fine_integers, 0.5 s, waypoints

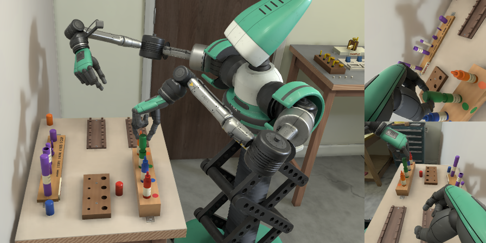R 530 -270 186, -48 31 -82, 53 85 0, 21, tips 15 22 124, 15 72 126, 7 43 74, -10 40 66, -22 39 60. L 511 53 158, 20 28 -94, -85 53 -2, 9, tips 15 -30 124, 15 -63 125, 6 -45 63, -11 -43 56, -22 -42 51. Base. Camera 956 1001 843, -45 -73 -51, -88 47 9
52988,-27000,18585,-7050,-24484,-2251,2075,1505,2196,12421,1515,7200,12571,671,4341,7392,-1018,4010,6598,-2152,3921,5965,51121,5328,15766,-13712,24625,2107,878,1530,-3000,12375,1538,-6278,12507,649,-4477,6265,-1056,-4328,5551,-2212,-4185,5053,0,0,0

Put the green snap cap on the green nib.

52977,-26972,18633,-7045,-24485,-2262,2064,1528,2229,12423,1551,7251,12491,669,4348,7409,-1032,4009,6519,-2122,3924,5976,51123,5332,15152,-13766,24529,2058,0,1617,-3832,12116,1702,-5328,12235,647,-4485,6267,-1079,-4361,5529,-2170,-4181,5051,6,-15,2
